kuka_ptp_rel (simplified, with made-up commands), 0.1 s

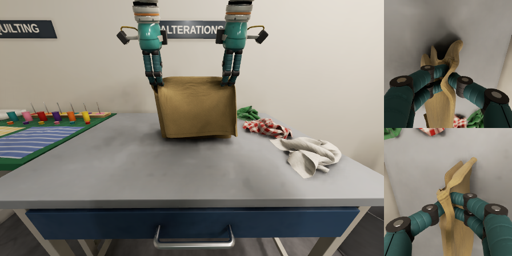R joints 102 46 -60 82 72 -91 -124, 634 -111 981, 33 0 -94, -94 1 -33, 1, tips 0 -9 143, 12 9 145, -12 10 145. L joints 110 48 -74 81 -99 83 58, 635 107 979, 33 1 -94, 94 0 33, 0, tips 0 7 143, 12 -7 145, -12 -8 144. Torso joints 430. Base. Head 0 23. Camera 196 0 1001, 92 0 -39, 0 -100 0

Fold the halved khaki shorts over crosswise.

R: PTP_REL {A1 -1.08, A2 0.99, A3 -0.18, A4 3.36, A5 -1.52, A6 0.76, A7 2.17}
R: GRIP(0.0)
L: PTP_REL {A1 -0.45, A2 0.73, A3 -0.39, A4 2.77, A5 -1.42, A6 -0.49, A7 2.34}
